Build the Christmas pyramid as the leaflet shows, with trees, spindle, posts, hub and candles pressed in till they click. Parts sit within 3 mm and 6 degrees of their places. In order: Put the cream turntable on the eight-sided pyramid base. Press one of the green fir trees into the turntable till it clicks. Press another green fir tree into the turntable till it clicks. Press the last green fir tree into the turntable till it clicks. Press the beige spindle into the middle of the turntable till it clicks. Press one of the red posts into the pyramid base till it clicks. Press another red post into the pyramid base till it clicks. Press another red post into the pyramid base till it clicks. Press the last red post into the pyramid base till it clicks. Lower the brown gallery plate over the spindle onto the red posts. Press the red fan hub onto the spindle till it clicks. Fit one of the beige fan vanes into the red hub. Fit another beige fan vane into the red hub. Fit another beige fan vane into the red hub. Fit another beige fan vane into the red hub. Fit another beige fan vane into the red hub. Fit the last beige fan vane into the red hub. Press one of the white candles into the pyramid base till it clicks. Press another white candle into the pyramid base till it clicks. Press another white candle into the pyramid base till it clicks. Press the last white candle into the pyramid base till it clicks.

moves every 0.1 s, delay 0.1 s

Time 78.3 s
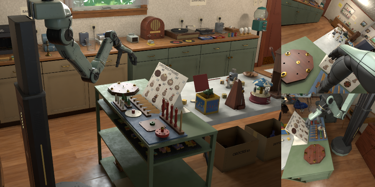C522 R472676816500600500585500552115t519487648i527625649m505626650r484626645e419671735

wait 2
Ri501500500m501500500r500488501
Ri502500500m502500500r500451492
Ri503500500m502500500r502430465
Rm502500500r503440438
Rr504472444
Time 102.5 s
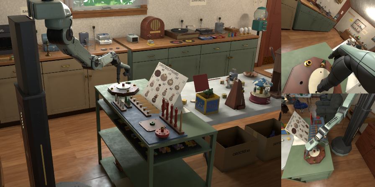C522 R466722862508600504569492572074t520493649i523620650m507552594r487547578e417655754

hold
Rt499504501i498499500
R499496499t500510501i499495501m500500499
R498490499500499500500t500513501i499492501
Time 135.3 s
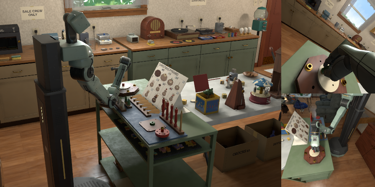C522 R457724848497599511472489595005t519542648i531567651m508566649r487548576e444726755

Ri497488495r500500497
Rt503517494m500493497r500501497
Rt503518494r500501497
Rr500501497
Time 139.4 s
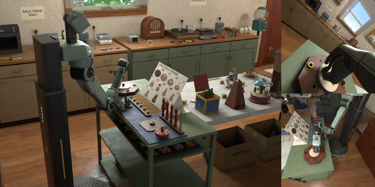C522 R457725847503598519471483594029t519532648i531581650m508580649r487549577e442730750

R499488500499500500500
R499483500
R500483500
R500488500
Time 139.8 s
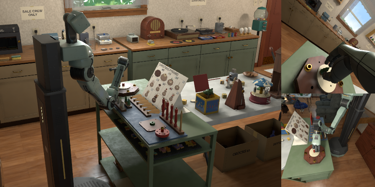C522 R456721847503598518471484594029t519532649i531580650m508580649r487548579e443728753

R500494500
hold
hold
hold
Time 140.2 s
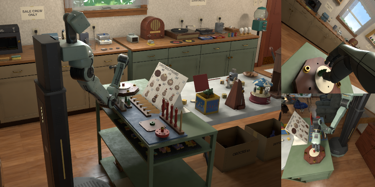C522 R456718847503598517471484594029t519532649i531580650m508580649r487548579e443726754

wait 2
Re499498498
hold
Re499497496
Re498496495
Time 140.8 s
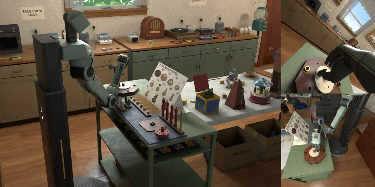C522 R456718847503598517471484594029t519532649i531580650m508580649r487548579e443726754

R500501500e498495495
Re498495494
Re497493494
Re497492493
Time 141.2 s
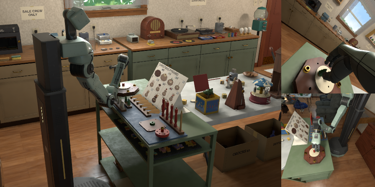C522 R456718847503598517471484594029t519532649i531580650m508580649r487548579e442724752

Re497492493
Re497491493
Re497490492
Re496489492
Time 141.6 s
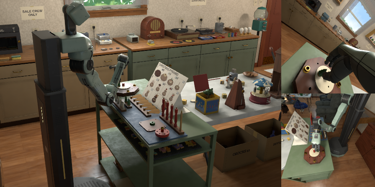C522 R456718847503598517471484594029t519532649i531580650m508580649r487548579e441720749

Re496489491
Re496488491
Re496487491
Re496486491
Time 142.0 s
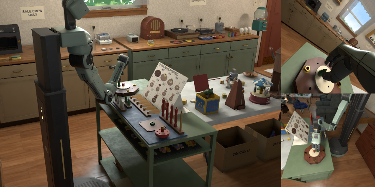C522 R456718847503598517471484594029t519532649i531580650m508580649r487548579e439715745

Re496486491
Re496486491
Re496485492
Re496485492
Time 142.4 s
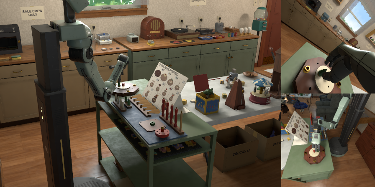C522 R456718847502598517471484594029t519532649i531580650m508580649r487548579e438708742

Re497485492
Re497485493
Re497485493
Re497484493
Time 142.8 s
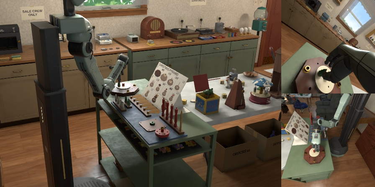C522 R456718847502598517471484594029t519532649i531580650m508580649r487548579e436701739

Re497483493
Re497483493
Re497483494
Re498483494
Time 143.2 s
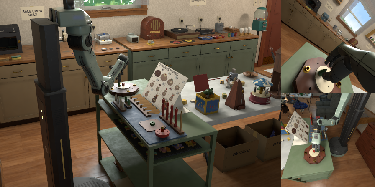C522 R456718847502598517471484594029t519532649i531580650m508580649r487548579e435694736

Re498483495
Re498483495
Re498482495
Re498481496
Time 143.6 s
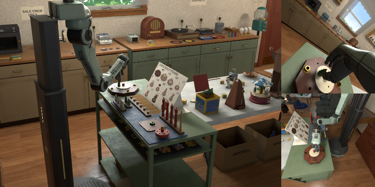C522 R456718847503598517471484594029t519532649i531580650m508580649r487548579e434686734

Re498481496
Re499481497
Re499481497
Re499481497
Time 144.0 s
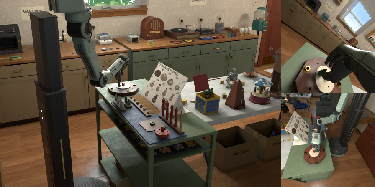C522 R456718847502598517471484594029t519532649i531580650m508580649r487548579e433678732

Re499483498
R500499499e499486498
Re500488499
Re500489499
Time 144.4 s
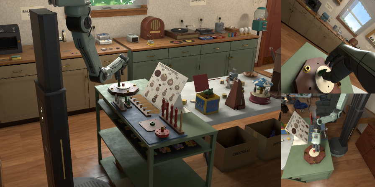C522 R456718847503598517471484594029t519532649i531580650m508580649r487548579e433670732

Re500490500
Re500491500
hold
Re500494500
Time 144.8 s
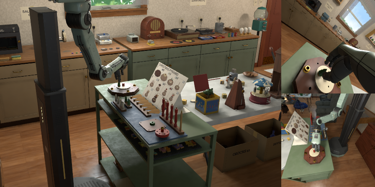C522 R456718847503598517471484594029t519532649i531580650m508580649r487548579e433666731

R500499500
hold
Re500497500
hold
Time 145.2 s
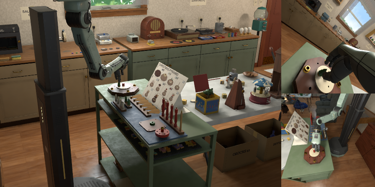C522 R456718847503598517471484594029t519532649i531580650m508580649r487548579e433664731

hold
hold
hold
R501494499500501500500i500501500
R502486498500504500500
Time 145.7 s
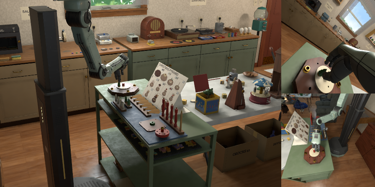C522 R456718847503598517471484594029t519532649i531580650m508580649r487548579e433663731

R503477494500509501500
R504472489500513501500
R506471484500516501500
R507472482500517500500
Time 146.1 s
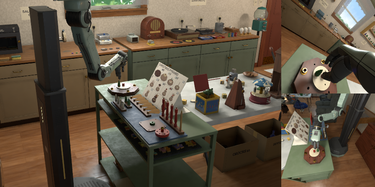C522 R458709844504598517483484597029t519532649i531581650m508580649r487548579e431665728

R507475480500518500500
R506478479499519501500
R506481478499518501500
R506484477500518501500
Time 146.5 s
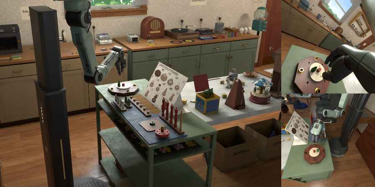C522 R461697836507598516510483598029t519532649i531581650m508580649r487548579e427668720

R506487476500518501500
R506488475499518500500
R506491475499519500500
R505493475499519501500
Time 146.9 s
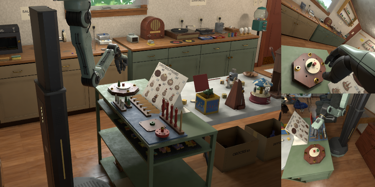C522 R464691825510599514537483591029t519532649i531581650m508580649r487548579e423670713

R506495475499518501500
R506497475499518501500
R505498475499518501500
R505500474499518500500
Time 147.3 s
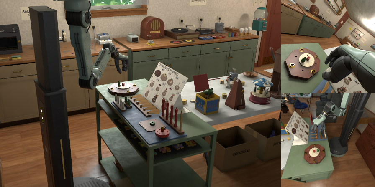C522 R466689815511599511558484580029t519532649i531581650m508580649r487548579e420672707

R506503475499518500500
R505505475499519501500
R505507476499519501500
R505509476499518500500
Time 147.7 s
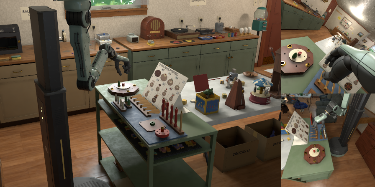C522 R469689802513599508581485557029t519532649i531581650m508580649r487548579e418672702

R505511477499518501500
R505512478500518501500
R504515478500518501500
R504517479499518501500
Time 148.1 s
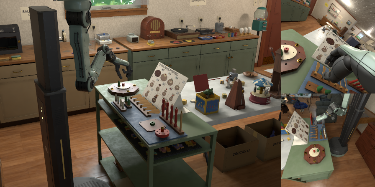C522 R472693792513599505593486533029t519532649i531581650m508580649r487548579e417673698

R505519480499519500500
R505521482499519500500
R504524484499518501500
R504527486500518501500
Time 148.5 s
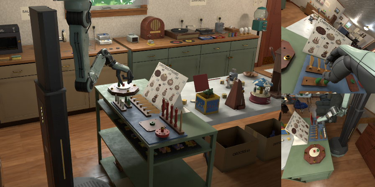C522 R474700784513599501599487509029t519532649i531581650m508580649r487548579e416673696

R503529489500517501500
R503530492500514501500
R502524496499509500500
R501516498499505500500
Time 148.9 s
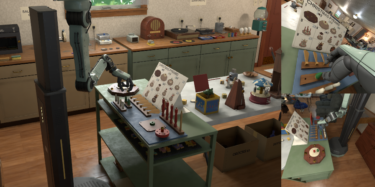C522 R475713778511599499598489483029t519532649i531581650m508580649r487548579e417673698

R500508499
hold
hold
hold
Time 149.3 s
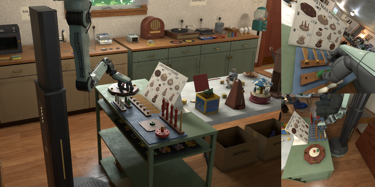C522 R476719777511599497596489476029t519532649i531581650m508580649r487548579e417673699

hold
R500505500
R499511500
R499516500
R500518500t500503500i500498500m500499501
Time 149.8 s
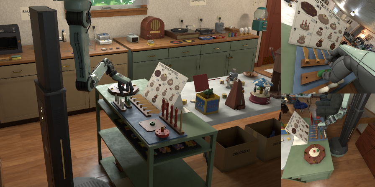C522 R475721777511599497597489476029t519532649i531581650m508580649r487548579e417673699

R500517500t500506500i500494500m500496501
R500513500m500495500
Rt500506500i500494500m501494500
R500502500t500505500i500494500m501494500
